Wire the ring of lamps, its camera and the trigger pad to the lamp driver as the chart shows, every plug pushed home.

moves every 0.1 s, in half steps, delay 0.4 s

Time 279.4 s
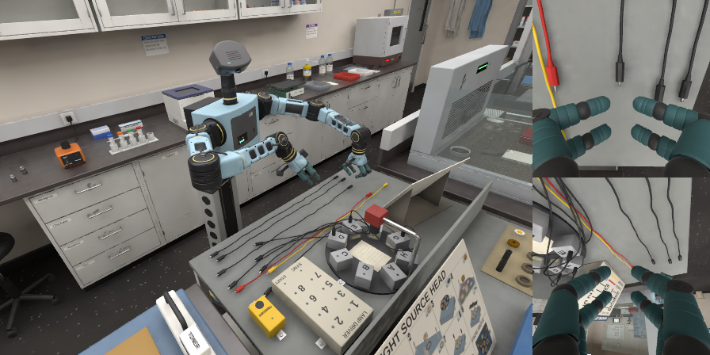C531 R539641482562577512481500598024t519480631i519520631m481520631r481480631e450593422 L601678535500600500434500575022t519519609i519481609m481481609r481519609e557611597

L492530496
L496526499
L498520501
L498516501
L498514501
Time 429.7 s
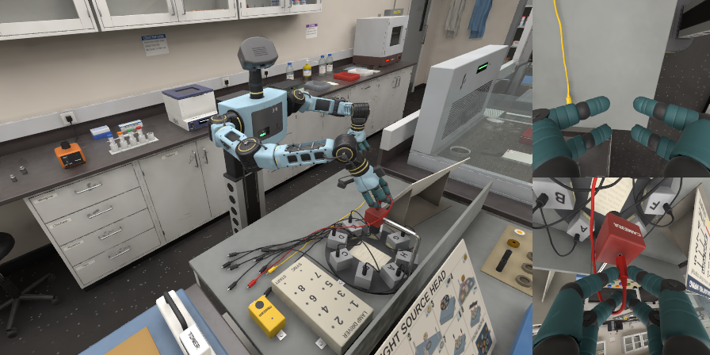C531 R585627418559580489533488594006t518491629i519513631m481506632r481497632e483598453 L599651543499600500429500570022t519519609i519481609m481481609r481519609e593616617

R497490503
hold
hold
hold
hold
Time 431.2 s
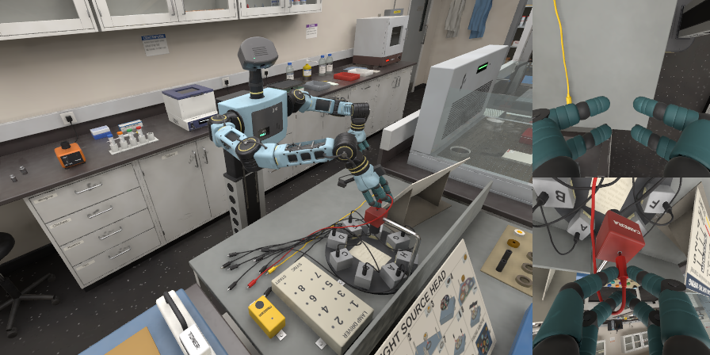C531 R585626418559580489533489594007t518490630i519513631m481507632r481497632e483597453 L599651543499600500429500570022t519519609i519481609m481481609r481519609e593615617

R496508501
R496508501
R496508501
R497510499
R499510498
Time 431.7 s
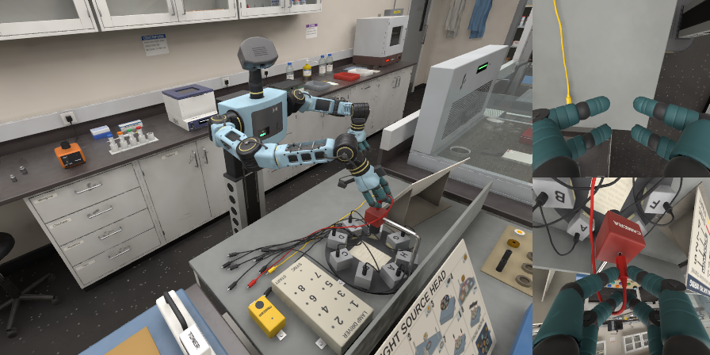C531 R586627418559580489533488594006t518491629i519513631m481506632r481497632e484598453 L599651543499600500429500570022t519519609i519481609m481481609r481519609e593616617

R501512497
R502512499
R504512501
R504514501
hold
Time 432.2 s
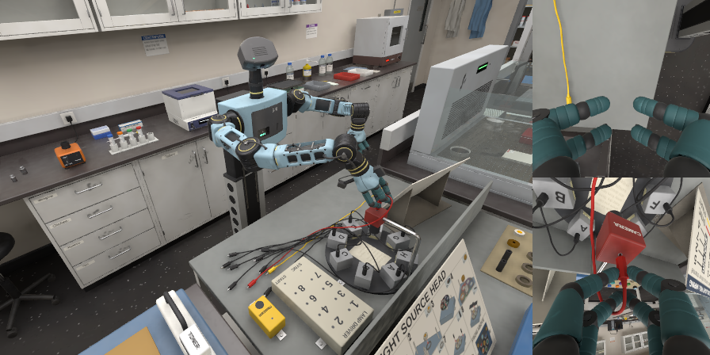C531 R585627418559580489533488594006t518491629i519513631m481506632r481497632e483598453 L599651543499600500429500570022t519519609i519481609m481481609r481519609e593616617

R502514499
R500516500
R500518500
R502520499
R502524499e502502499
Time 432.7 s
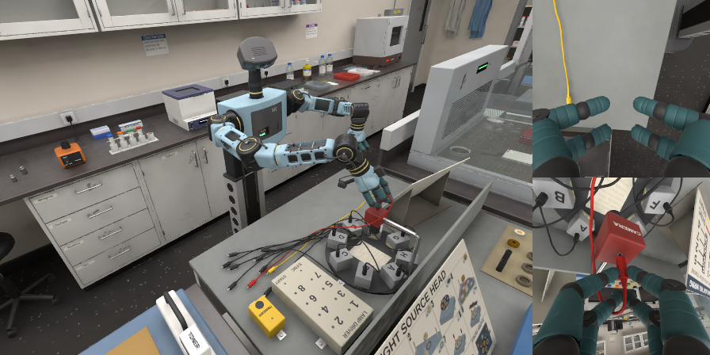C531 R586627418559580489533489594006t518491629i519513631m481506632r481497632e484598454 L599651543499600500429500570022t519519609i519481609m481481609r481519609e593616617

hold
R501524497
hold
R501520497
R499514498
R497510499
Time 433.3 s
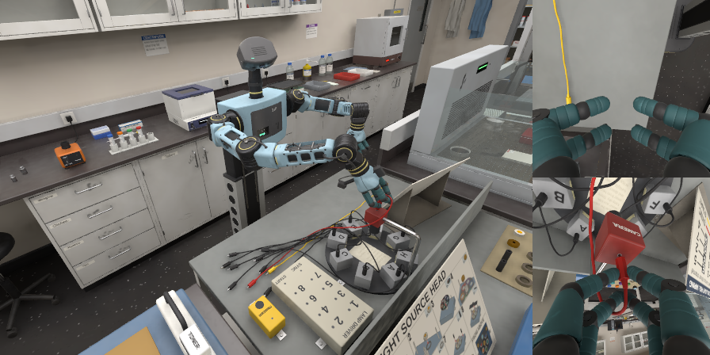C531 R585627418559580489533489594006t517491629i519513631m481506632r481497632e484597453 L598651544499600500429500570022t519519609i519481609m481481609r481519609e593616617

R497504499
hold
hold
hold
R498508501
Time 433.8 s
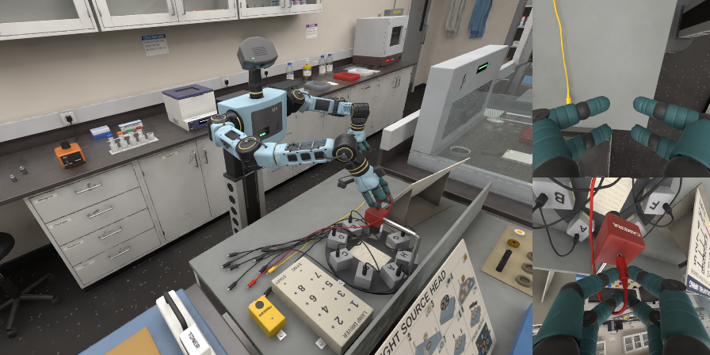C531 R585627418559580489533488594006t517491629i519514631m481506632r481497632e484597453 L599651543499600500429500570022t519519609i519481609m481481609r481519609e593616617

hold
hold
R497504499
R497500499
R497496499
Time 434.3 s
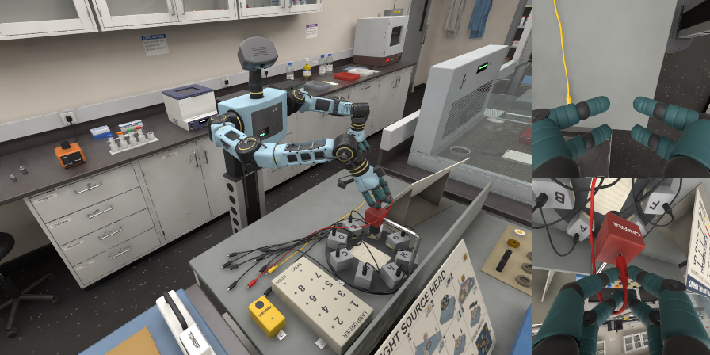C531 R585627418559580489533488594006t518491629i519513631m481506632r481497632e483597453 L599651543499600500429500570022t519519609i519481609m481481609r481519609e593616617

R498492501
R498492501
R500490500
hold
R499492503
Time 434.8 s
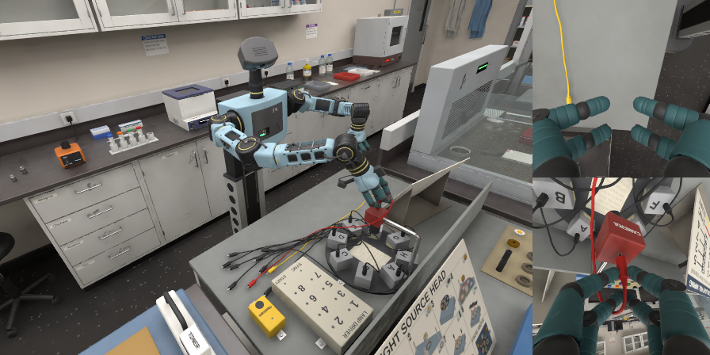C531 R585627418558580489533488594006t518491629i519513631m481506632r481497632e483597453 L599651543499600500429500570022t519519609i519481609m481481609r481519609e593616617

hold
R499494503
hold
hold
R498498501
R498502501
